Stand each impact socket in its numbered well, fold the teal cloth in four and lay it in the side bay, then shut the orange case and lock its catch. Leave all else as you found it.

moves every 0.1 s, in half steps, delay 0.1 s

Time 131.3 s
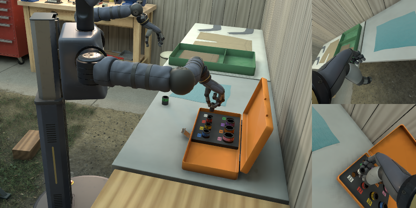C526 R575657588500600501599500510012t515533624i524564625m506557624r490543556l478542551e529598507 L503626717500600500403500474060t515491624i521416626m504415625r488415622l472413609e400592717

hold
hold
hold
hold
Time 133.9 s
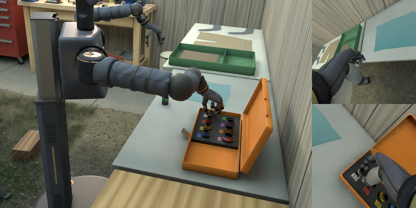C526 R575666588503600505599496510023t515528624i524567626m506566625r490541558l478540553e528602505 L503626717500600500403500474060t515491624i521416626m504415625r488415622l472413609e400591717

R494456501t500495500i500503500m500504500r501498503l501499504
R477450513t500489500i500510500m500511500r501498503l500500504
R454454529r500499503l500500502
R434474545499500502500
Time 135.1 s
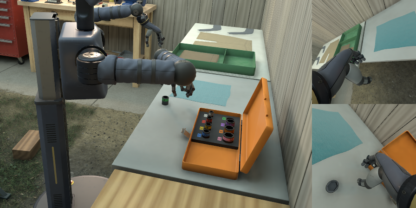C526 R538656614501600502599498510045t515517624i524577626m506577625r490540566l478539560e531599532 L503626717500600500403500474060t515491624i521416626m504415625r488415622l472413609e400592717

R429506549e488500579
R452516533e489508555
R476526515500500500500e493518529 Le504496501
R493518500
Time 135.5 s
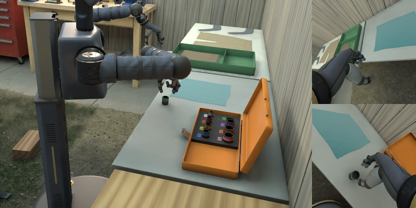C526 R523658625500600501600499510045t515517624i524577626m506577625r490540566l478539560e530600547 L503627718500600499403500474060t515491624i521416626m504415625r488415622l472413609e400593717

R502508494
hold
hold
hold
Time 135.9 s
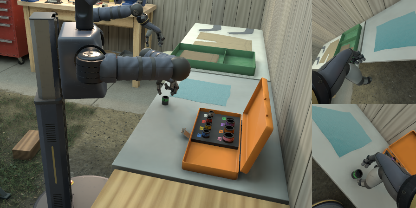C526 R522661625500600501600500510045t515517624i524577626m506577625r490540566l478539560e529602548 L503626717500600500403500474060t515491624i521416626m504415625r488415622l472413609e401592718

hold
hold
hold
R502500494
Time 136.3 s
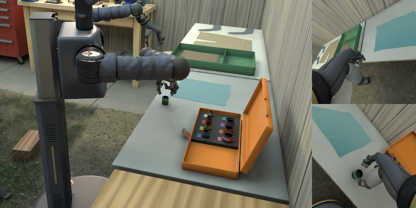C526 R522660626500600501600500510045t515517624i524577626m506577625r490540566l478539560e529602548 L503626717500600499403500474060t515491624i521416626m504415625r488415622l472413609e401591717

R502502494
hold
hold
hold
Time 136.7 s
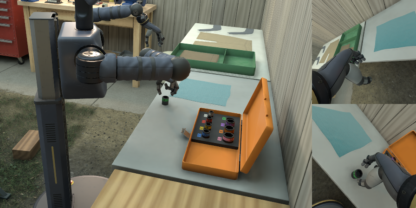C526 R522661625500600501600500510045t515517624i524577626m506577625r490540566l478539560e529602547 L503626717500600500403500474060t515491624i521416626m504415625r488415622l472413609e401592718

R503514492
R505528489
R503534492
R501532496
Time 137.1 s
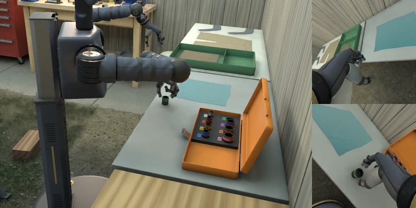C526 R523664624500600501600500510045t515517624i524577626m506577625r490540566l478539560e530603546 L503626717500600500403500474060t515491624i521416626m504415625r488415622l472413609e401592717

R499520497
hold
R499502497
Rt500504500i500495500m500496500
Rt500512500i500488500m500488500
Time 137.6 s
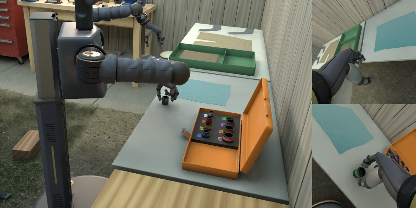C526 R523668624500600501600500510045t515517624i524577626m506577625r490540566l478539560e529606546 L503626717500600500403500474060t515491624i521416626m504415625r488415622l472413609e401591718

Ri500487500m500488500
Rt500510500i500494500m500489500
Rt501496500
Rt502503499i499495499m500499499
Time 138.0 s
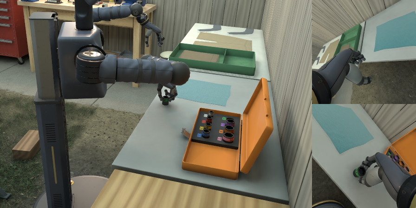C526 R523668624500600501600500510027t514524625i524568626m506565625r490540566l478539560e529606546 L503626717500600500403500474060t515491624i521416626m504415625r488415622l472413609e401591717

Rt502510498i499491498m500498498r500501498l501501498
Rt502518495i498490497m500496497r500500497
R498496499t502518495l501500497
R498478499t502518496i498488497m500495499r500500497l500500497
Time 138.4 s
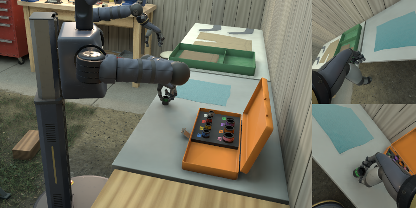C526 R523668624500600501600500510024t514525624i524567626m506562624r490540564l479540558e529606546 L503626717500600500403500474060t515491624i521416626m504415625r488415622l472413609e401591717

R502454497t502516496r500500497
R514434490i498486496r500500497l500500498e503456495
R528426483t502514496i498487496m500496498r500500497l501501498
R553448468t503516496m500496498l501501498
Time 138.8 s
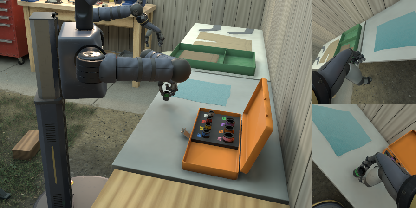C526 R524659623500600501600500510023t514526624i524567626m506561624r490540561l479539555e530601545 L503626717500600500403500474060t515491624i521416626m504415625r488415622l472413609e401592718

R576480455r500501497l500501498
R588496448t503517496i498488497l500500498
R589500449l500501498
R587500450r499501499e500496447
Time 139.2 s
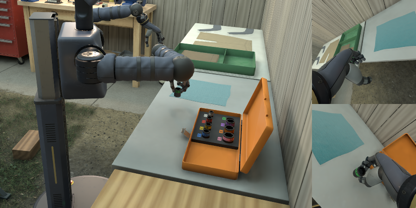C526 R539652615500600501600500510023t514526624i524567626m506561624r491541558l479541552e531597531 L503626717500600500403500474060t515491624i521416626m504415625r488415622l472413609e401592718

R586500451e498494453
R586498451e496494459 Le498498499
R583498452i498487496r500501499l500500499
R583496452
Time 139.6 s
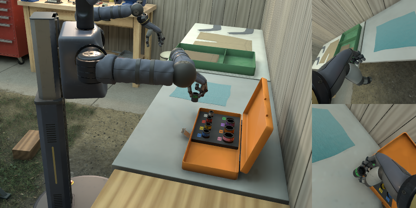C526 R559653604500600501600500510023t514526624i525567626m506561624r490541557l479541551e531596520 L504626716500600500403500475060t515491624i521416626m504415625r488415622l472413609e400591717

R583496452
R584498450
R584500450e497502483
R581500451e498498492
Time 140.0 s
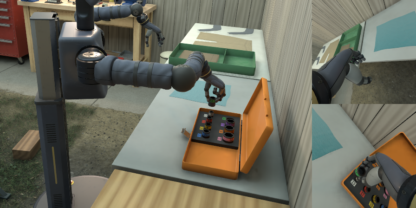C526 R576653595500600500599500510023t514526624i525567626m506561624r490542556l478541550e530597512 L503626717500600500403500474060t515491624i521416626m504415625r488415622l472413609e400591717

R573500455
R557512466
R537526477
R518536488
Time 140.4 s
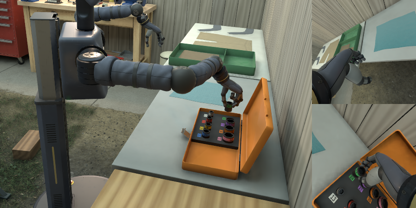C526 R595654584500600501600500510023t514526624i525567626m506561624r490542556l478541550e529598510 L503626717500600500403500474060t515491624i521416626m504415625r488415622l472413609e400591717

R503536495
R497520498
R497506498
hold
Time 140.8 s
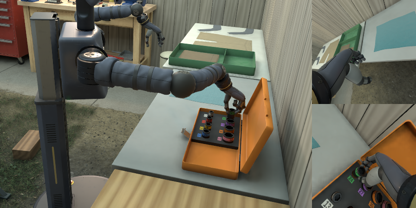C526 R598661583500600501600500510023t514526624i525567626m506561624r490542556l478541550e529602511 L504626717500600500403500474060t515491624i521416626m504415625r488415622l472413609e400591717

hold
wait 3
R497496501
hold
hold
